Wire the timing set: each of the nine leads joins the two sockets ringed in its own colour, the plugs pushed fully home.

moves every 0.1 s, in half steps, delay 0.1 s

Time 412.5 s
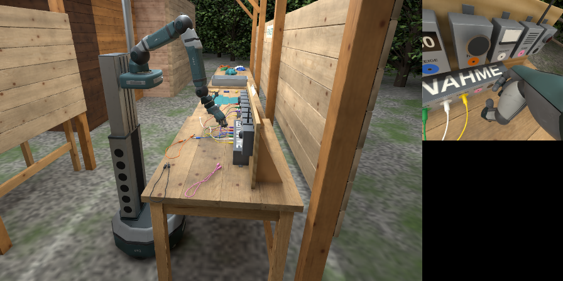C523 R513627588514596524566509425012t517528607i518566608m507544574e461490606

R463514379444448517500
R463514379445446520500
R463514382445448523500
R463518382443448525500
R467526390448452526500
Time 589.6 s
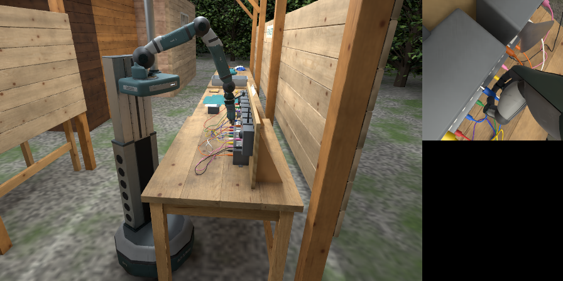C523 R535628623518578560490563423002t518534606i518558608m507545563e485491607

R500492497511522467500
R504494498507516477500t501513494i500486491m500500499
R511494499504506490500t501515492i496485489
R514496502t502517491i497482486
R514498499t504519489i502480485
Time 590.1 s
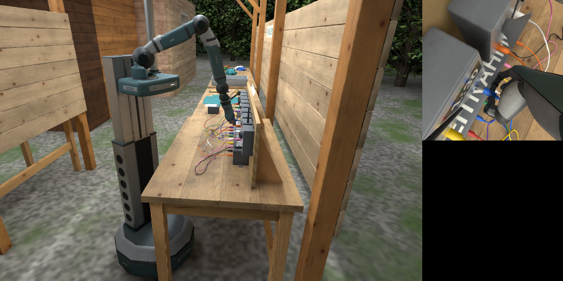C523 R537627623537570561493568427001t516535606i519558608m507545563e485489607

R514498499t506522486i505478483
R517498499t506523485i505477482
R520498499t506523486
R521498500
R520498499
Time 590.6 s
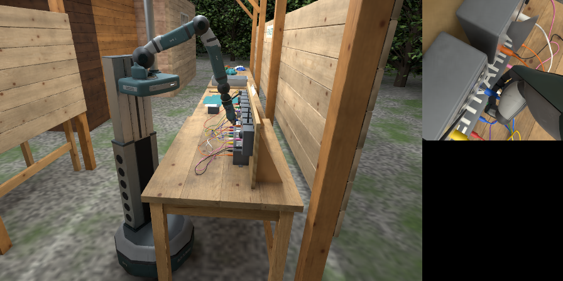C523 R539627623537570561493568427000t515536605i518558607m507545563e485490607

R523496499
R526496501
R527494503
R526494501t506523485i505477484
R524496500
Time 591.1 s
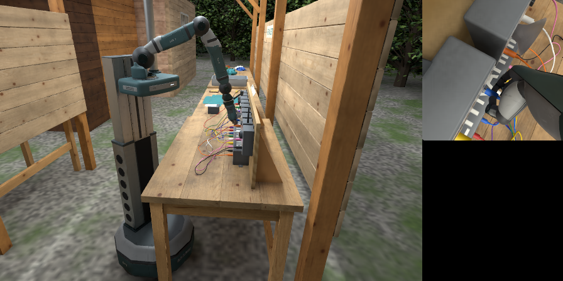C523 R541627623537570561492568427000t515537605i518558607m507545563e486491607

R524496500
R521496500
R520494502
hold
hold
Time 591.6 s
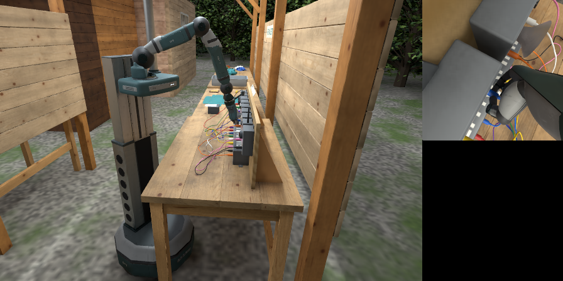C523 R542627623537570561492568427000t514537604i518559608m507545563e486491606

R514496502
R510498501
R504498501
R501498501t505517490i504481488
R501500501t501506497i501493497
Rt499499500i500501500
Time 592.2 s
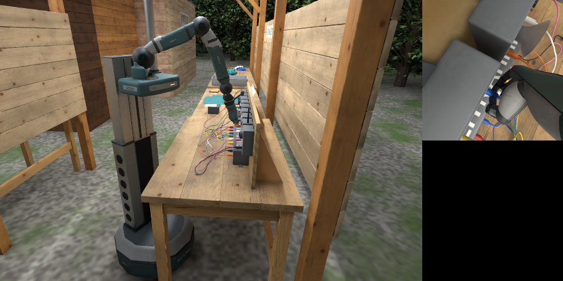C523 R542627623537570561493568427000t515537605i518559608m507545563e486491606

R501500501499498501500t500497500i500502500
Rt500495500i500504499
R500500500t502494501i500504499m500499505
Rt502496501i499504499m500499506
Rt502499501i499501500m500500506
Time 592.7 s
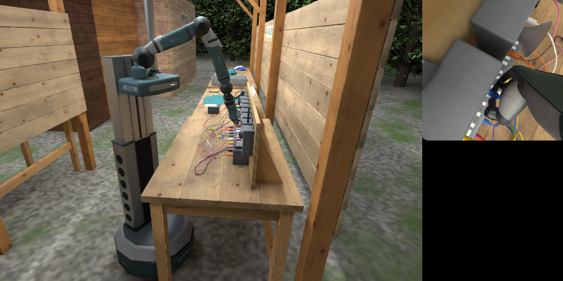C523 R542627623537570561493568427009t515530605i518564608m507544565e486491606

Rt502500501m500500506
Ri500499500m500500505
hold
Rm500500502
hold
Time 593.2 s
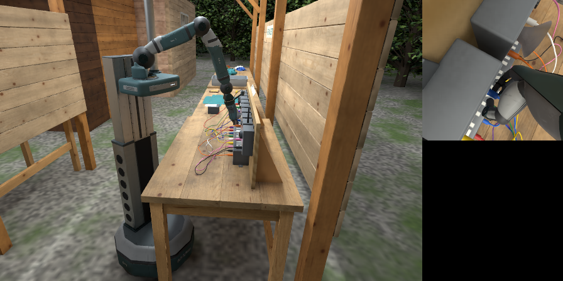C523 R542627623536570561493567427009t517530607i518565608m507544574e486491606

R499500499
R490500499
R479500500
R472500502
R475500502
R486500501500500500500
